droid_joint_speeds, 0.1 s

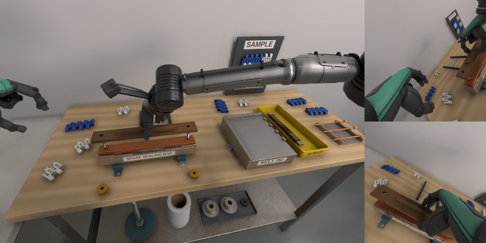R joints 114 33 -107 110 63 -61 93, 522 3 971, 0 22 -98, 100 -1 0, 34, tips 15 22 124, 24 71 125, 6 71 125, -10 42 57, -20 38 54. L joints 132 85 -119 116 94 -36 1, 533 271 1048, 30 -18 -94, -81 47 -35, 50, tips 15 -14 124, 24 -79 125, 6 -80 126, -10 -40 66, -21 -39 59. Torso joints 238. Base. Head -12 31. Camera 147 -18 1300, 76 -17 -63, -20 -98 3

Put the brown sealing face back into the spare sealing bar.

[-0.01, 0.01, -0.01, 0.02, -0.03, 0.00, 0.02, 0.80, 0.000, 0.000, 0.000, 0.000, 0.000, 0.000, 0.000, 0.000, 0.000, 0.000, 0.000, 0.000, 0.000, 0.000, 0.000, 0.00, 0.00, 0.00, 0.00, 0.00, 0.00, 0.00, 0.48, 0.000, 0.000, 0.000, 0.000, 0.000, 0.000, 0.000, 0.000, 0.000, 0.000, 0.000, 0.000, 0.000, 0.000, 0.000, 0.000, 0.000, 0.000, 0.00, 0.00, 0.00]
